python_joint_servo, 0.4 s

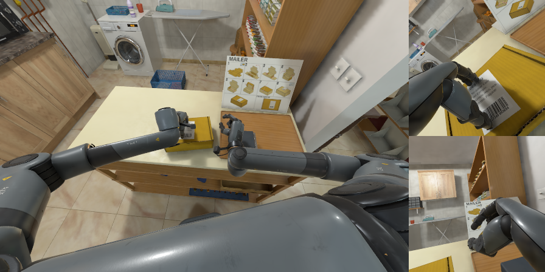R joints 15 64 -56 135 132 81 -39, 508 -189 1004, 88 22 -43, 46 -67 58, 7, tips 17 30 123, 25 63 125, 6 43 75, -13 40 66. L joints 53 42 -76 108 24 -64 73, 563 -1 935, 3 -1 -100, -96 27 -3, 81, tips 16 -1 125, 28 -96 126, 6 -100 124, -17 -96 121. Torso joints 734. Base. Head -12 55. Camera 120 -15 1478, 56 -12 -82, -21 -98 0
right.servo_j([0.260, 1.123, -0.982, 2.352, 2.312, 1.418, -0.674])
right.gripper.move(0.007)
right.move_thumb(0.017, 0.030, 0.123)
right.move_index(0.025, 0.063, 0.125)
right.move_middle(0.006, 0.043, 0.075)
right.move_ring(-0.013, 0.040, 0.066)
left.servo_j([0.923, 0.732, -1.323, 1.881, 0.415, -1.125, 1.276])
left.gripper.move(0.081)
left.move_thumb(0.016, -0.001, 0.125)
left.move_index(0.028, -0.096, 0.126)
left.move_middle(0.006, -0.100, 0.124)
left.move_ring(-0.017, -0.096, 0.121)
torso.move(0.734)
base.move(0.000, 0.000, 0.000)
head.move(-0.209, 0.959)

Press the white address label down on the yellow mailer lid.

right.servo_j([0.260, 1.123, -0.981, 2.352, 2.313, 1.418, -0.675])
right.move_thumb(0.018, 0.030, 0.124)
right.move_middle(0.006, 0.044, 0.074)
left.servo_j([0.958, 0.691, -1.283, 1.865, 0.590, -1.201, 1.259])
left.gripper.move(0.088)
left.move_thumb(0.017, 0.006, 0.123)
left.move_index(0.028, -0.099, 0.125)
left.move_middle(0.006, -0.099, 0.124)
left.move_ring(-0.017, -0.099, 0.121)
head.move(-0.212, 0.957)
